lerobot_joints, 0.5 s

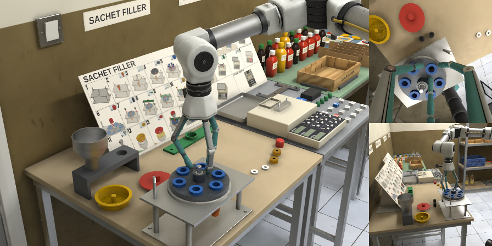R joints 103 59 -114 92 -84 79 29, 518 -323 140, -3 -2 -100, -100 -3 3, 44, tips 0 -28 199, 26 15 199, -24 14 199. Torso joints 428. Base. Camera 371 715 776, 16 -88 -44, -98 -18 -1
{"j1.pos": 103.2, "j2.pos": 59.1, "j3.pos": -114.2, "j4.pos": 91.8, "j5.pos": -84.2, "j6.pos": 78.8, "j7.pos": 29.2, "grip.pos": 25, "thumb_x.pos": 0.0, "thumb_y.pos": -28.0, "thumb_z.pos": 198.9, "index_x.pos": 25.9, "index_y.pos": 15.1, "index_z.pos": 199.1, "middle_x.pos": -24.0, "middle_y.pos": 14.0, "middle_z.pos": 199.3, "t1.pos": 427.8, "forward.pos": 0.0, "left.pos": 0.0, "turn_left.pos": 0.0}

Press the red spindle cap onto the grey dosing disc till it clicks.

{"j1.pos": 103.2, "j2.pos": 59.4, "j3.pos": -114.2, "j4.pos": 92.0, "j5.pos": -84.3, "j6.pos": 78.9, "j7.pos": 29.1, "grip.pos": 27, "thumb_x.pos": 0.0, "thumb_y.pos": -29.4, "thumb_z.pos": 198.9, "index_x.pos": 26.3, "index_y.pos": 15.4, "index_z.pos": 199.0, "middle_x.pos": -25.7, "middle_y.pos": 14.8, "middle_z.pos": 199.2, "t1.pos": 427.8, "forward.pos": 0.0, "left.pos": 0.0, "turn_left.pos": 0.0}
